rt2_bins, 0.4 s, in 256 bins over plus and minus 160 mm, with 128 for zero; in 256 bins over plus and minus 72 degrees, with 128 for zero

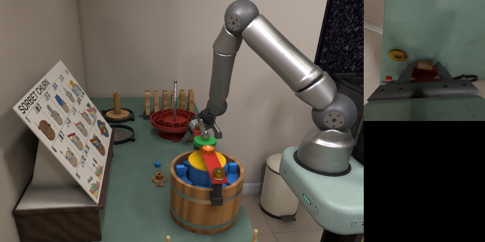R 371 -412 27, 33 -46 -82, 82 58 0, 62. Base. Camera 596 734 632, -14 -90 -41, -99 14 3

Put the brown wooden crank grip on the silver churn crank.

0 131 124 121 128 128 128 111 128 128 128
